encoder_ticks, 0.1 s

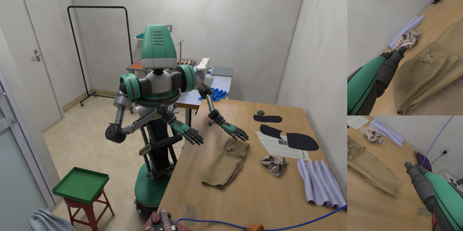R joints 46 32 -39 124 41 -83 24, 466 -32 1006, 12 9 -99, 81 56 15, 30, tips 56 104 74, 27 144 97, 4 154 102, -18 145 98, -40 123 85. L joints -24 48 1 130 -9 -62 67, 419 363 836, 29 15 -95, -85 -42 -33, 29, tips 57 -103 75, 26 -142 99, 4 -153 102, -18 -145 97, -40 -123 85. Torso joints 269. Base. Camera 1289 -510 1731, -77 38 -51, 45 89 -1
2574,2414,1599,3464,2512,1103,2326,30,56,104,74,27,144,97,4,154,102,-18,145,98,-40,123,85,1779,2596,2063,3528,1947,1343,2816,29,57,-103,75,26,-142,99,4,-153,102,-18,-145,97,-40,-123,85,269,0,0,2048

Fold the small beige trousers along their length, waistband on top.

2574,2415,1600,3464,2512,1102,2326,29,56,104,74,27,144,97,4,154,102,-18,145,98,-40,123,85,1811,2669,2081,3549,2079,1350,2751,29,54,-104,75,27,-144,96,4,-153,102,-18,-145,97,-40,-123,85,269,0,0,2048
